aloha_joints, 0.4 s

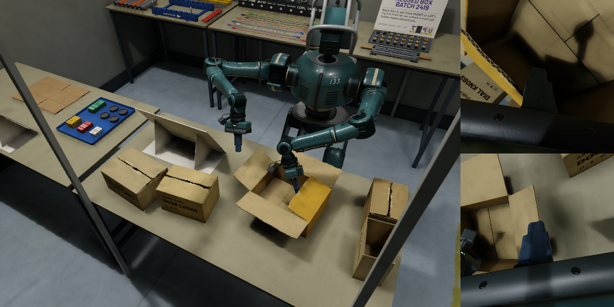R joints 109 65 -104 117 -96 63 66, 492 -243 228, 45 20 -87, -13 -95 -28, 0. L joints 96 1 -115 77 -105 89 5, 528 45 106, 34 44 -83, -88 -17 -44, 0. Torso joints 334. Base. Camera 1415 181 1170, -65 -33 -69, -41 91 -4
[1.670, 0.009, -2.004, 1.351, -1.832, 1.551, 0.084, 0.00, 1.897, 1.137, -1.820, 2.035, -1.681, 1.099, 1.145, 0.00, 0.334, 0.000, 0.000, 0.000]

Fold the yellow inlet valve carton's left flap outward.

[1.777, 0.150, -1.939, 1.473, -1.776, 1.572, 0.029, 0.00, 1.897, 1.137, -1.820, 2.035, -1.681, 1.100, 1.146, 0.00, 0.334, 0.000, 0.000, 0.000]
